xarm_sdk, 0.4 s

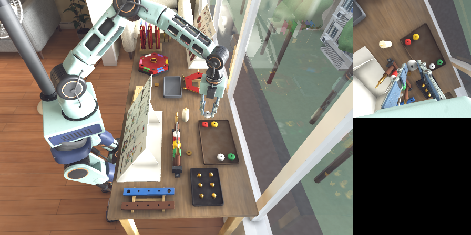R 545 -204 197, 1 1 -100, 80 -60 0, 33. Base. Camera 140 -758 921, 27 60 -75, 92 -39 2
arm.set_servo_cartesian([545.4, -203.8, 196.7, 179.8, -0.6, 53.1])
arm.set_gripper_position(201)
base.move(0.0, 0.0, 0.0)

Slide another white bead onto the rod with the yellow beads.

arm.set_servo_cartesian([454.2, -220.3, 217.5, 180.2, -0.3, 61.6])
arm.set_gripper_position(166)
base.move(-0.1, 0.0, 0.0)
